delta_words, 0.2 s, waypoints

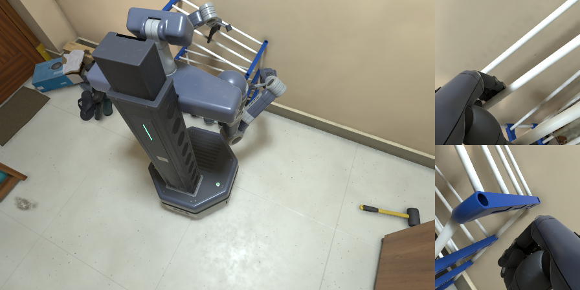R 182 1018 921, -3 94 34, -7 -34 94, 0, tips 22 44 81, 18 47 124, 6 43 75, -10 40 66, -23 38 60. L -71 898 1150, -28 95 11, -43 -2 -90, 80, tips 15 1 125, 21 -96 126, 4 -93 125, -12 -96 122, -28 -93 107. Base. Camera 1586, -5 88 48, 100 5 0

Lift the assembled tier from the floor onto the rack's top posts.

R up 1 away 1t501500500i500501501m500500500r500500500l500500500 L right 2 down 5 tipaway 0 close 15t500473500i499514501m501507500r500504500l500501501 B500500500
